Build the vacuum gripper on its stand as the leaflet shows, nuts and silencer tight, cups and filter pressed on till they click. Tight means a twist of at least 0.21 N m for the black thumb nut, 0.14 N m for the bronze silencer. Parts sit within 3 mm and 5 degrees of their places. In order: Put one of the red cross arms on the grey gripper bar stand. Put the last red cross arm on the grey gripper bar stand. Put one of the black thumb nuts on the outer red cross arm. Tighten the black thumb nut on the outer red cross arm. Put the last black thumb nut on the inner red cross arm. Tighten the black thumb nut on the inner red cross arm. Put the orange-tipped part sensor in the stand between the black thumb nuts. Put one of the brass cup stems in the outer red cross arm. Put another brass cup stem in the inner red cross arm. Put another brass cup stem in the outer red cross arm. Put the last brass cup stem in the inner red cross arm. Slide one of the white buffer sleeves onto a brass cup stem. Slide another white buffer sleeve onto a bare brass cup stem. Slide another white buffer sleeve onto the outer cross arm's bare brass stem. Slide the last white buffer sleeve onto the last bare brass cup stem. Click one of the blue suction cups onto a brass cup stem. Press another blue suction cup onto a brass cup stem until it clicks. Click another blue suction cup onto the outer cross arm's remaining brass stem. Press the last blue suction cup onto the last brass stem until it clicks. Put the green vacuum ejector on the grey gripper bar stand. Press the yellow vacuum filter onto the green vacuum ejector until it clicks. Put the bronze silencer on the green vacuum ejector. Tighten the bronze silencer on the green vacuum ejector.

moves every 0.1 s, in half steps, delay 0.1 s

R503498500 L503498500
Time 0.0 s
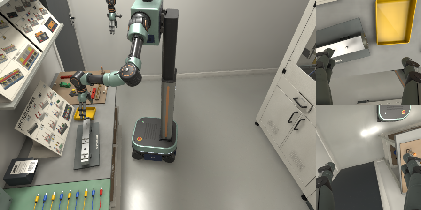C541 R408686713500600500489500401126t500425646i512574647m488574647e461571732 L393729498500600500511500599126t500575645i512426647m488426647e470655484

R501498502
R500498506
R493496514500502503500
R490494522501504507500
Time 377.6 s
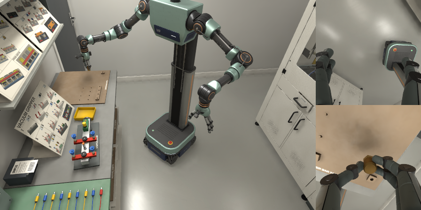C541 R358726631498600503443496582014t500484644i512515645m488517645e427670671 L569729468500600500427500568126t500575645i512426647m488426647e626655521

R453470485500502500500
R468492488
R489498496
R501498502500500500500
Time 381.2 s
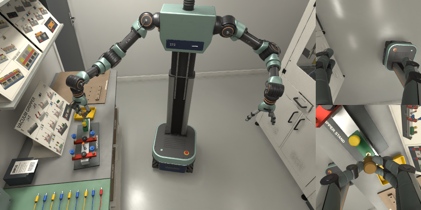C541 R392728483495600502407494536014t500484644i512515645m488517645e432670552 L661729475500600500401500514126t500575645i512426647m488426647e678655551

R501520504500500503500
hold
hold
Rt500518492i500484494m500482493
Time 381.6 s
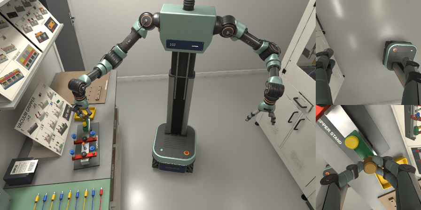C541 R392731483493600502407493536014t500484644i512515645m488517645e433671552 L661729475500600500401500514126t500575645i512426647m488426647e678655551

hold
R500498500
R500500500
hold
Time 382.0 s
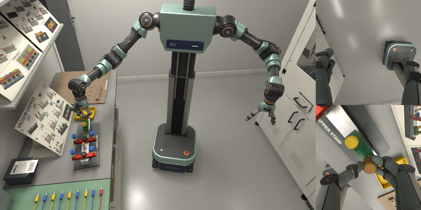C541 R392731483493600502407493536014t500484644i512515645m488516645e433671552 L661729475500600500401500514126t500575645i512426647m488426647e678655551

R500502503
R500504503
R500504503
R501504502
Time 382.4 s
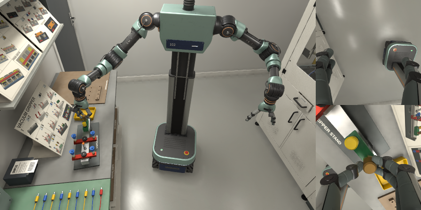C541 R391732483494600502407493536014t500484644i512514645m488516645e434671552 L661729475500600500401500514126t500575645i512426647m488426647e678655551

R501502502
hold
hold
R498500501500546500500t500516494i500487495m500486495
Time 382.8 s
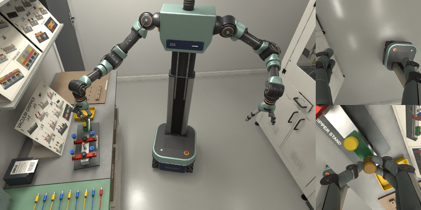C541 R392732483494600502407493536014t500484644i512515645m488516645e434671552 L661729475500600500401500514126t500575645i512426647m488426647e678655551

R497500500500590500500t500513495i500489496m500488496
R497498500500610500500t500512496i500491497m500489496
R496500501500612500500t500509497i500493498m500491497
R496500501500610500500i500493497
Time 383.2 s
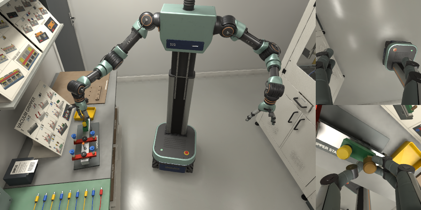C541 R391732483497600505455494589015t500484644i512515645m488517646e434670547 L661729475500600500401500514126t500575645i512426647m488426647e678655551

R495500504500610500500
R495500504501610502500t500509497
R495500504501612502500
R495500504500612500500
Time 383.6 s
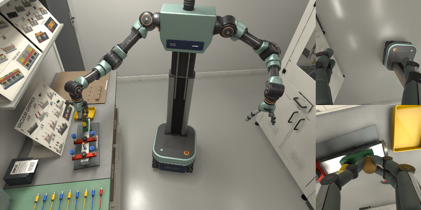C541 R391732483501600507534493594015t500483645i512515645m488517646e434667545 L661729475500600500401500514126t500575645i512426647m488426647e678655551

R497500505500612500500
R498500507500610500500t500508497i500494498m500492497
R498500507500612500500
R498500507500610500500
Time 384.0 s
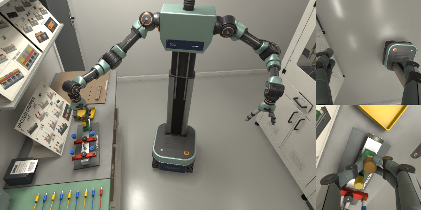C541 R390732483506600503591494540015t500483645i512515645m488517646e433667547 L661729475500600500401500514126t500575645i512426647m488426647e678655551

R499500508502612499500
R501500507502610499500
R501500507500610500500
R501500507500610500500
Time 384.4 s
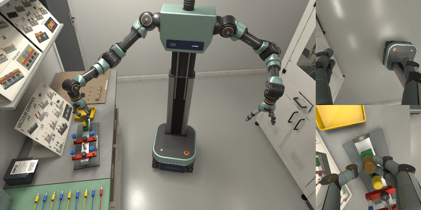C541 R390732484507600499595493470015t500483645i512515645m488517646e431668551 L661729475500600500401500514126t500575645i512426647m488426647e678655551

R504498507500610500500
R502498506500610500500
R504500505500612500500
R503500503500610500500
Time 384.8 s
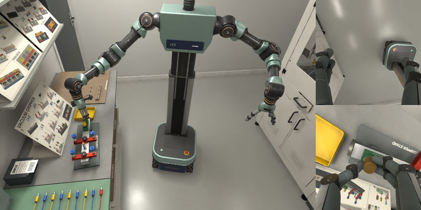C541 R391732484503600494533493406015t500484644i512515645m488517646e430669556 L661729475500600500401500514126t500575645i512426647m488426647e678655551

R503498503502602499500t500505498i500495498m500493498
R503498503502566499500t500502499i500498499m500498499
R503496503500526500500t500499500i500501500m500501500
Rt500498500i500502500m500502500
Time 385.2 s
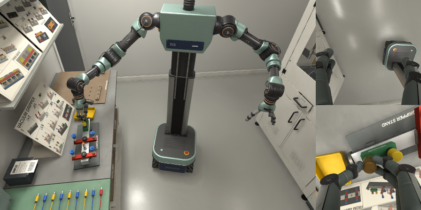C541 R391732484500600494485494401017t500483645i512516645m488518646e430670558 L661729475500600500401500514126t500575645i512426647m488426647e678655551

Rt500497500i500503500m500503500
Rt500497500i500503500m500503500
R498498501i500503500
R498498501
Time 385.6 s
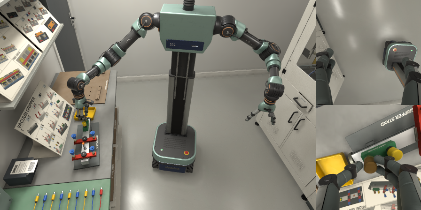C541 R391732484500600494485494401024t500480645i512520646m488522646e430670558 L661729475500600500401500514126t500575645i512426647m488426647e678655551

Rt500499500
R500498503500484500500m500499500
R498498501499442498500t500498500i500501500m500499500
R496498501499408498500m500501500
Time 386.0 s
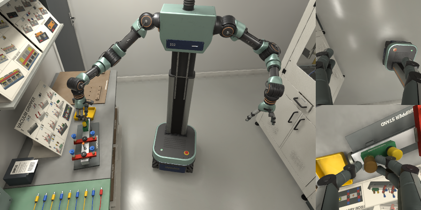C541 R391732484502600494504493400025t500479645i512521646m488521646e430670557 L661729475500600500401500514126t500575645i512426647m488426647e678655551

R496498501500396500500t500498501i500502501
R497498500498392501500
R499498498498392501500
R499498498500394500500t500499500
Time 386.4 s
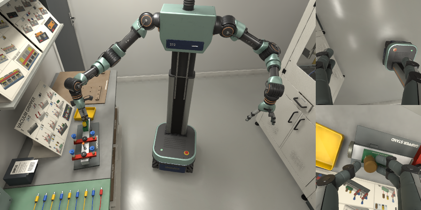C541 R390732484505600495565493424029t500477645i512522647m488523646e431668553 L661729475500600500401500514126t500575645i512426647m488426647e678655551

R499498498500390500500
R499498498500388500500
R502498499500386500500
R502498499500386500500
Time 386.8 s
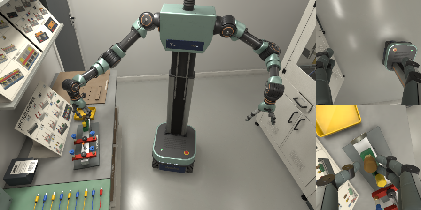C541 R390732483507600501600493495030t500476645i512523647m488523646e432667547 L661729475500600500401500514126t500575645i512426647m488426647e678655551

R503498500498384501500
R503498500498382501500
R503500500500382500500
R503498500500384500500
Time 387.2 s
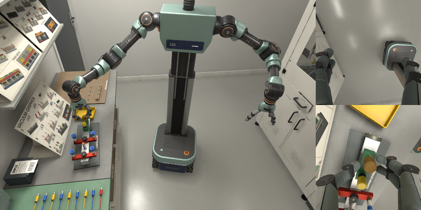C541 R390732483504600505569494572030t500476645i512523647m488523646e434667545 L661729475500600500401500514126t500575645i512426647m488426647e678655551

R504498502500382500500
R503498503500382500500
R503498503499382498500
R503498503499382498500
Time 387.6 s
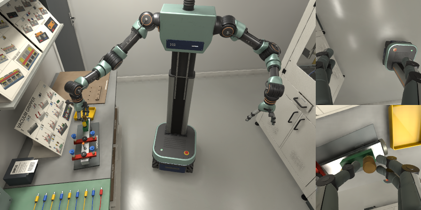C541 R391732483498600506478493597030t500476645i512523647m488523646e434669547 L661729475500600500401500514126t500575645i512426647m488426647e678655551

R503498503500382500500
R501498504498384501500
R502498506499384498500
R502498506499380498500
